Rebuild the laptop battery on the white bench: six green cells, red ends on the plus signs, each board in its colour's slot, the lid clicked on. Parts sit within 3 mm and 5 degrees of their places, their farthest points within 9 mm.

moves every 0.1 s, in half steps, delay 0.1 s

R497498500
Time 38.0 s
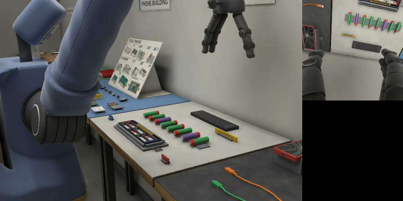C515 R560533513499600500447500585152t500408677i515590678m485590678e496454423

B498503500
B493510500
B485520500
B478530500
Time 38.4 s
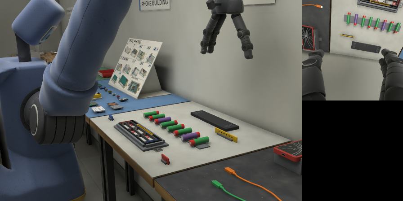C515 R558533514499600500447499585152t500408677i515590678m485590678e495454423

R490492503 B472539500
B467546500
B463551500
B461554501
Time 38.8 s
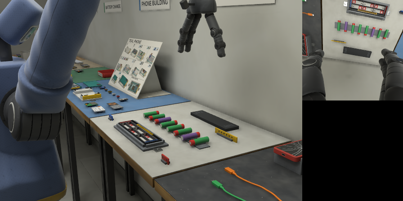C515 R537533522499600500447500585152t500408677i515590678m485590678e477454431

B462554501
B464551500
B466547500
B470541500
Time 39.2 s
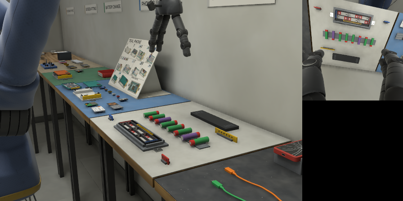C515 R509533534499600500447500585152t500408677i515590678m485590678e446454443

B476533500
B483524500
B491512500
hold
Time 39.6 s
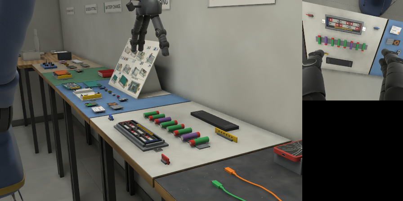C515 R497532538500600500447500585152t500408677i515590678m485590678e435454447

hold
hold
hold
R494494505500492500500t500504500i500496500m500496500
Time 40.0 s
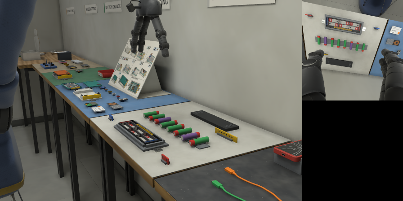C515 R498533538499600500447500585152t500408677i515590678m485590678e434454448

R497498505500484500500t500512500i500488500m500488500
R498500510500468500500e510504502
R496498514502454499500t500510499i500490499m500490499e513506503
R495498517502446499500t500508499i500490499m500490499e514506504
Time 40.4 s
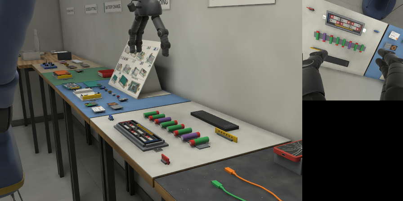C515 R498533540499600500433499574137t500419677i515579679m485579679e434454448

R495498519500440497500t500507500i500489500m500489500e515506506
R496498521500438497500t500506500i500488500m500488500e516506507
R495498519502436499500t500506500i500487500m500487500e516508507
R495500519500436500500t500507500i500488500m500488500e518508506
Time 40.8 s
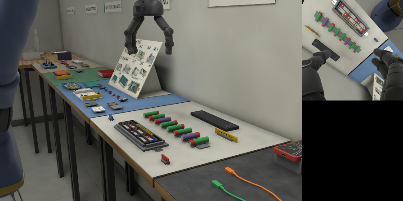C515 R497533544500600500408500538115t500428677i515565678m485565678e436454450

R497504518499438498500t500508500i500488500m500488500e519508508
R498512520499438498500t500508500i500488500m500488500e522508511
R496520521500438500500t500509500i500488500m500488500e522510508
R496526521500438500500t500509500i500488500m500488500e521510506
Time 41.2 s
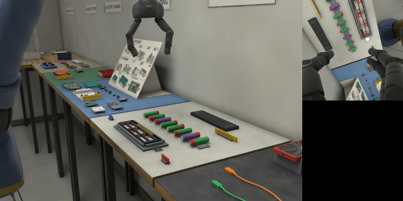C515 R497535547500600500400500493091t500437677i515551678m485551678e439455452

R496530521500438500500t500510500i500488500m500488500e517510505
R495532519499438498500t500510500i500488500m500488500e514508504
R495532519502438499500t500511500i500488500m500488500
R495532519502436499500t500512500i500488500m500488500
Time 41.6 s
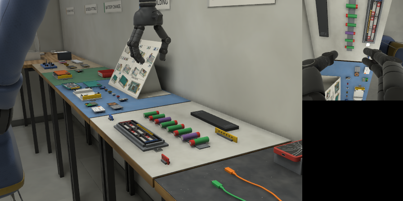C515 R497542552500600499414500450065t500449677i515537678m485537678e442456454

R497534518500436500500t500512500i500488500m500488500e518510503
R498532520500438500500t500512500i500494500m500494500e521512506
R496532521502438499500t500512500i500495500m500495500e521512504
R495532519502438499500t500512500i500496500m500496500e518512503
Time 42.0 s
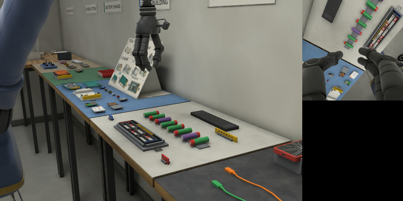C515 R497550556500600500445500416039t500463677i515525678m485525678e445458456

R495532519502436499500i500499500m500499500e521512506
R497532518500438500500t500506498i500493498m500493498e522514508
R497532518500438500500t500503500i500499500m500499500e525514508
R497532518500438500500t500506498i500496499m500496499e525514508
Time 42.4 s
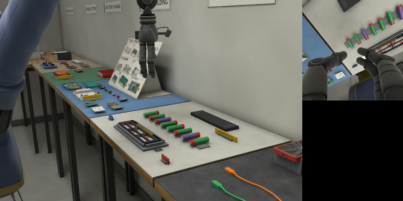C515 R497557560500600500489500401024t500474676i515521677m485521677e448459458

R498532520502438499500t500513496i500492497m500492497e525514508
R497532518502444499500t500501500i500499500m500499500e529522505
R495532517500452500500t500504499i500497499m500497499e544534500
R496532511500466500500t500494503i500506502m500506502e543534499
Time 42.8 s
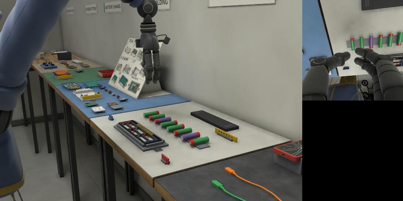C515 R497565563500600500532500405013t500481674i515516676m485516676e453462460

R498532507500480500500
R497532503
R496532501500498500500i500502501m500502501
R497530500
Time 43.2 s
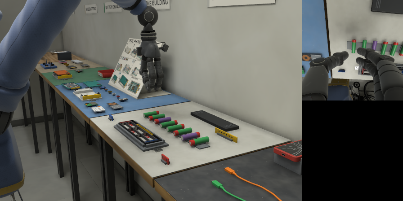C515 R497572565500600500544500410021t500477676i515521678m485521678e459466461

R498526501
R497518500
R497510500
hold
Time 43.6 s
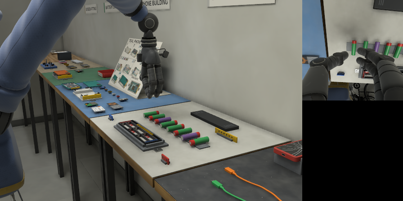C515 R497578564500600500544500410022t500477677i515522678m485522678e461468461

hold
R497498503
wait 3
R496496501
R496494501
R496494501
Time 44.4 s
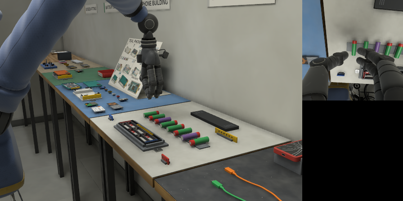C515 R497578565500600500544500410022t500477677i515522678m485522678e462469461

hold
hold
R496508495e518522488
R494520492500498500500e531534481
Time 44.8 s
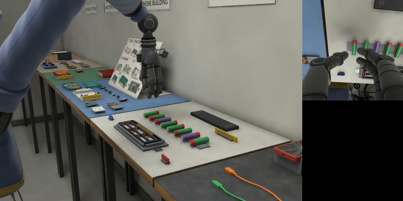C515 R496578565500600500544500410022t500477677i515522678m485522678e462470460

R495534491e539544481
R496538495e535538490
R497536500500500500500
R498524501
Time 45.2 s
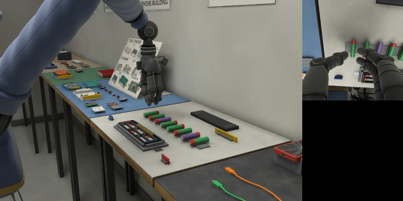C515 R496586563500600500545500411022t500477677i515522678m485522678e468476458

R497512500
hold
R496498501
hold
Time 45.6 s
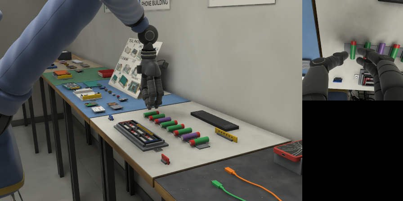C515 R496588563500600500545500411022t500477677i515522678m485522678e469477458

hold
R500506500
R500514500
R499526498
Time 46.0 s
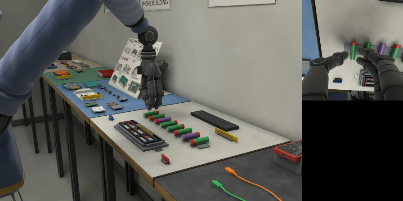C515 R496590563500600500545500411022t500477677i515522678m485522678e470478458

R497530500500500497500
R497528500
R498520501
R497510500
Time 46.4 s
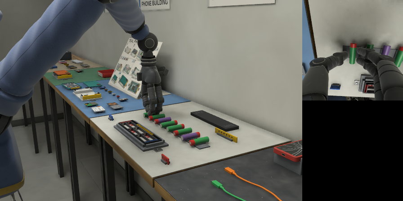C515 R496596563501600500545500411022t500477677i515522678m485522678e472480459

hold
hold
hold
R497498503
R497500503
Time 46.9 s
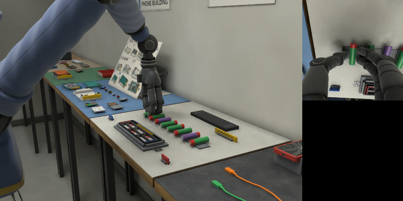C515 R496597563501600500545500411022t500477677i515522678m485521678e472480459

hold
R497502500
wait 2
Rt500505500i500495500m500495500
hold
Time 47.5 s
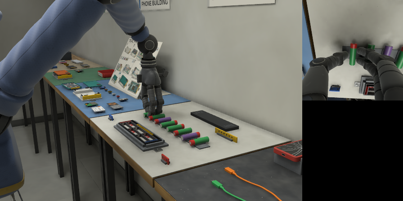C515 R496597563501600500545500411022t500477677i515522678m485522678e472480459

Rt500505500i500495500
Rt500505500i500498500m500495500
Rt500501500m500499500
Rt500504499i500496499m500498499
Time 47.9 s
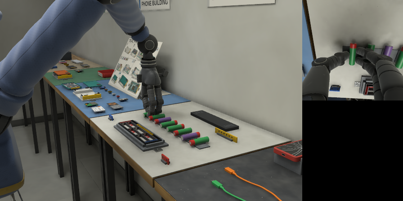C515 R496597563501600500545500411015t500481677i515518679m485518678e472480459

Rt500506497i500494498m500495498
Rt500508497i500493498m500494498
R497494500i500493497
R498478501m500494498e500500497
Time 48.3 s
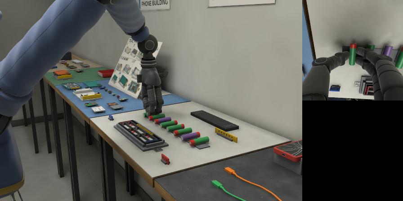C515 R496597563501600500545500411013t500482676i515517678m485517678e472480459

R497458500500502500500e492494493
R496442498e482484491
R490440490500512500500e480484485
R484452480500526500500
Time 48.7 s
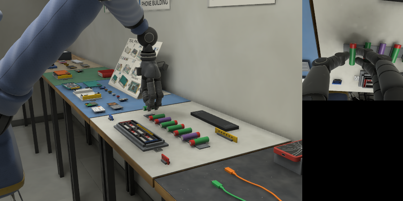C515 R496588563501600500543500410013t500482676i515517678m485517678e470478458

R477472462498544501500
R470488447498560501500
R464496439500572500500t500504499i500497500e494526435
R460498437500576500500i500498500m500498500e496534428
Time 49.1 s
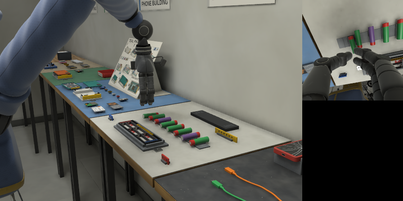C515 R491583554501600500509500400001t500488674i515511676m485512676e466477449

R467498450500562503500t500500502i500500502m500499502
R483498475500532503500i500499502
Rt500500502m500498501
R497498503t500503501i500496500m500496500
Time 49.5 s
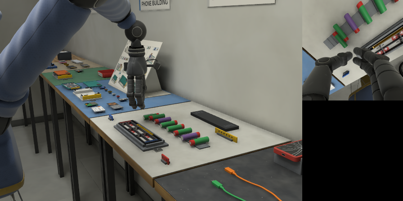C515 R486584545500600501474501403000t500489676i515511678m485511678e465482438

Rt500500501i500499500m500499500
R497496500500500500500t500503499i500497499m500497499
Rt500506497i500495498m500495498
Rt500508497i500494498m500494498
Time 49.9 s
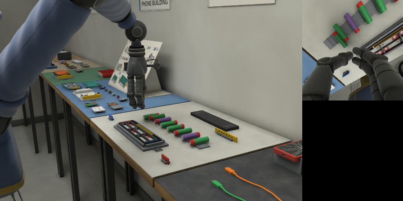C515 R486584545500600500474500403000t500491676i515508678m485508677e465482438

R498498501t500505498i500496499m500496499
R500498503500506500500t500492501i500509501m500509501e497496503
R503498507500514500500t500475502i500528502m500528502e489484509
R508496514499528498500t500461501i500535501m500535501e488478517
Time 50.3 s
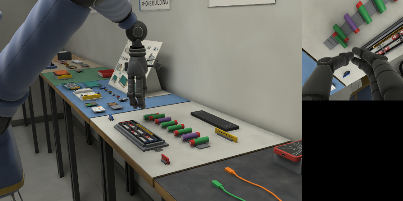C515 R486584546499600500471500404000t500490676i515510677m485510677e464482439

R515498519499538498500i500527500m500527500e499488521
R520498522500546500500t500480499i500519499m500519499
R523498522500552500500
R520498522500552500500
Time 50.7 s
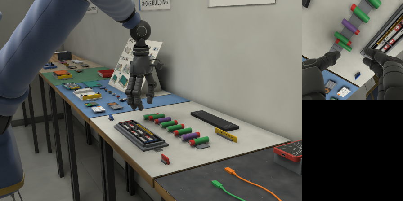C515 R490584550500600500445499417067t500454677i515543678m485543678e463478444

R522498524500552500500
R519506521499546498500
R515516519499540498500e525516518
R510522512500528500500
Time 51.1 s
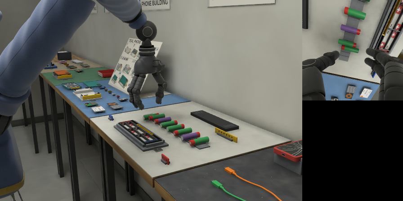C515 R495585554500600499419499442072t500452676i515546678m485546678e466478450

R505522506500516500500
R500510503
R497500503
hold
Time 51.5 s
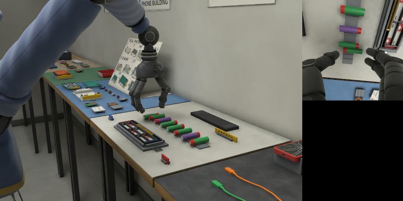C515 R497589555499600499413499451072t500452676i515546678m485546678e469480452

hold
R497504500501502502500
R496510501501504502500
R496516501
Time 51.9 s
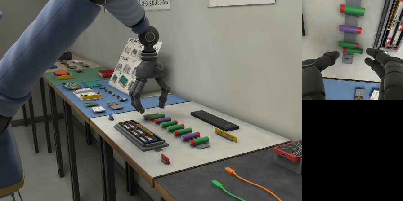C515 R496590555499600499412499452072t500452676i515546678m485546678e470481451

R496522501500502500500
R497526500
R497526500
R497518500
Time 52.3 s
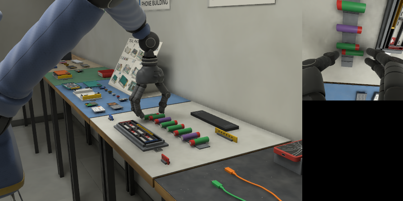C515 R496595555499600499412498452072t500452676i515546678m485546678e472483452

R497512500
hold
hold
hold
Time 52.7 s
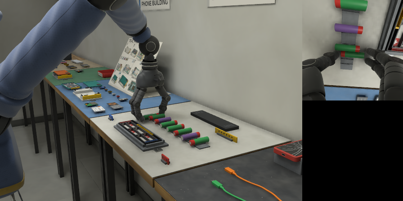C515 R496597555499600499412498452072t500452676i515546678m485546678e473484452

Rt500505500i500495500m500495500
R498498501
Rt500505500i500495500
Rt500505500i500495500m500495500
Rt500505500i500495500m500495500
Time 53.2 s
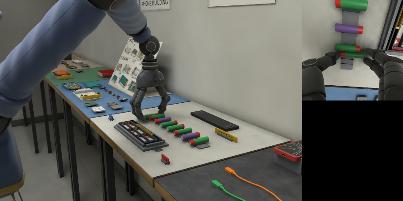C515 R496598555499600499412498452063t500456676i515542678m485542678e473484452

Rt500499500i500500501
Ri500501500m500495500
Rt500503500i500498500m500499500
Rt500508499i500495499m500498500
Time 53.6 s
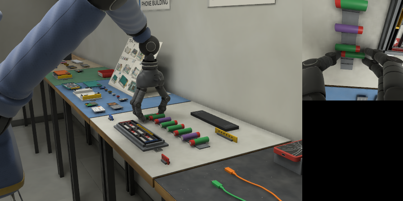C515 R496598555499600499412498452061t500456677i515541678m485538678e473484452

Rt500510499i500494499m500498500
Ri500494499
Ri500492499m500495499
hold
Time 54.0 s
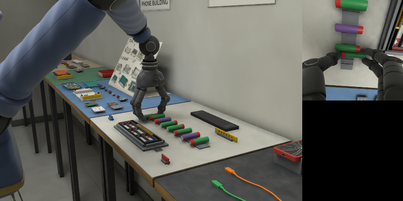C515 R496598555499600499412498452057t500460677i515541678m485538678e473484452

hold
hold
hold
R496492501
R497488503
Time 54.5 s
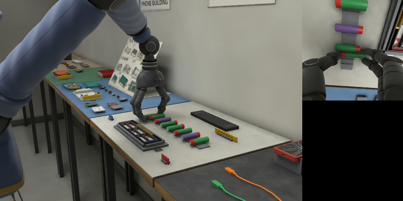C515 R496598555499600499412498452057t500460677i515541678m485537678e473484452

R498486510500502500500
R499490521
R498492532500502500500
R498496535e513504528
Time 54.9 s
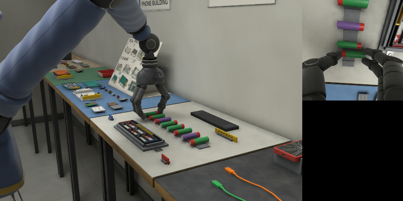C515 R497596558498600499412498453057t500460677i515541678m485537678e473483454

R498498530
R498504520
R498506510502502499500
R497506503
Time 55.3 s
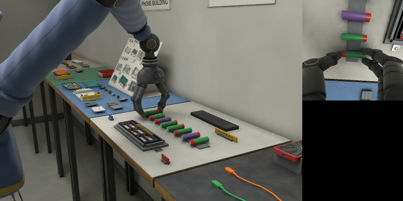C515 R497597564498600499411498454057t500460677i515541678m485537678e474482459

hold
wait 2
R498498501t500504500i500496500m500498500
Rt500501500i500499500m500499500
Rt500499500i500502500m500502500
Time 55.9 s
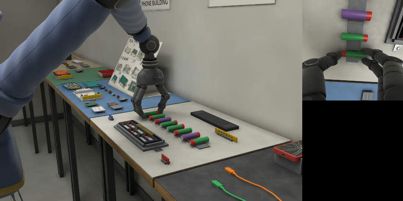C515 R497597564499600500411499454058t500459677i515541679m485537678e475483459

Rt500497500i500503500m500503500
Rt500496500i500504500m500504500
Rt500496500i500504500m500504500
Ri500502500m500504500
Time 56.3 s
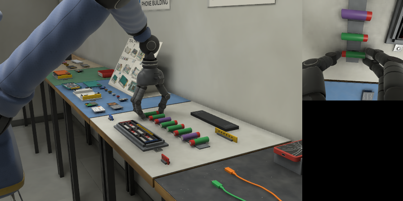C515 R497597564499600500411499454064t500456677i515544679m485540678e475483459

Ri500500499
R497492500i500499500m500502500
R497484500
R496474501m500501500
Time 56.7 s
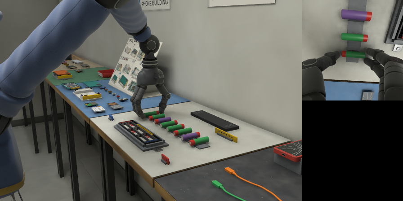C515 R497597564499600500411499454068t500454677i515545678m485544678e475483459

R497464503
R498462501
R497470500
R497480500
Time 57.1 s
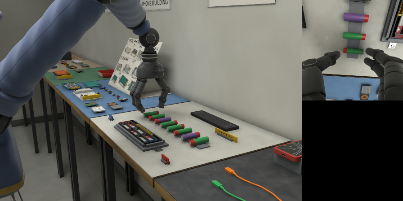C515 R497590564499600500411499454068t500454677i515545678m485544678e472480459

hold
hold
hold
hold
R497498500500490500500t500505500i500496500m500496500
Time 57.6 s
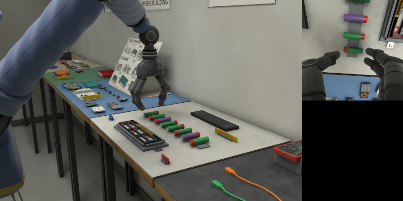C515 R497589564499600500411499454068t500454677i515545678m485544678e471479459

R497498500500478500500t500512500i500488500m500488500e504502502
R497496500499460498500t500512500i500488500
R497496500499442498500t500513500i500487500m500488500e497496503
R494496499499428498500t500513500i500487500m500488500
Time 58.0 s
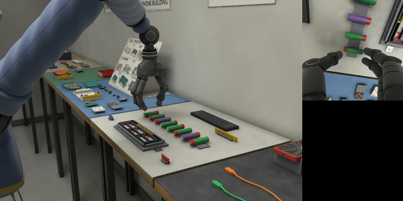C515 R497589563499600500419499441050t500463677i515536679m485536678e471478459

R496498498502422499500t500504499i500496499m500497500
R497496500502420499500t500504499i500496499m500497500e492492496
R496496498502418499500t500504500i500496500m500497500e499500496
R496498498500418500500m500495500e517520492
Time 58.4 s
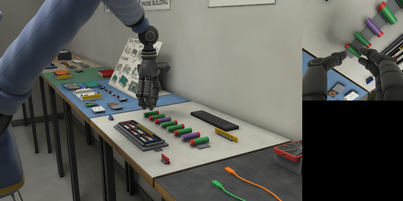C515 R497589563500600500463500407032t500473676i515527678m485528678e468476459

R497498500500420500500i500496500m500495500e517520492
R499500498502426499500t500502499m500498499
R497496500500432497500t500500499m500498500
R494494499499450498500t500499500i500499500e497496500
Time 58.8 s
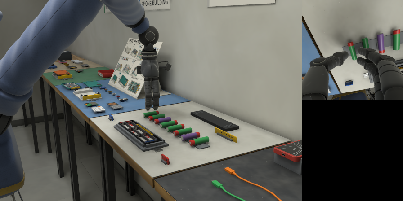C515 R497589563500600500519500402023t500477677i515523678m485523678e469477458

R496496501500470500500t500499501
R500500500500486500500
hold
hold
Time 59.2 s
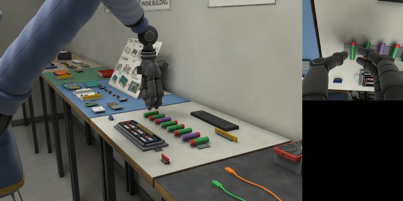C515 R496589563500600500544500410023t500476677i515522678m485522678e468476458

R496496501
R496498501
R497506500
R498514501
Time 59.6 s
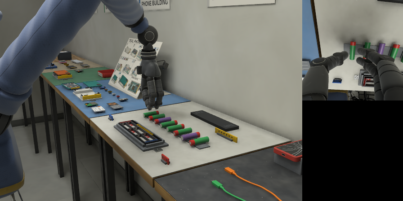C515 R496589563500600500544500410023t500477677i515522678m485522678e468476458

R498524501
R498528501
R497526500
R496518501
